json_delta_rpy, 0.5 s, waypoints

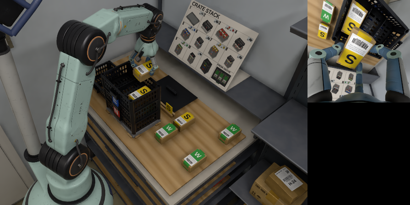R 459 203 331, -1 16 -99, -2 99 16, 63, tips 0 -47 147, 31 19 145, -30 19 145. Base. Camera -100 -584 1091, 43 55 -71, 79 -61 0

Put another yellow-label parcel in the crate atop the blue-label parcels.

{"arm": {"position": {"x": -46.3, "y": 101.3, "z": 5.8}, "rotation": {"roll": 4.0, "pitch": 0.0, "yaw": -0.1}, "grip": 0.34, "thumb": {"thumb_x": 0.0, "thumb_y": 17.6, "thumb_z": -3.1}, "index": {"index_x": -0.3, "index_y": -11.4, "index_z": -1.8}, "middle": {"middle_x": 0.2, "middle_y": -11.2, "middle_z": -1.8}}, "base": {"forward": 0.0, "left": 0.1, "turn_left": 0.0}}
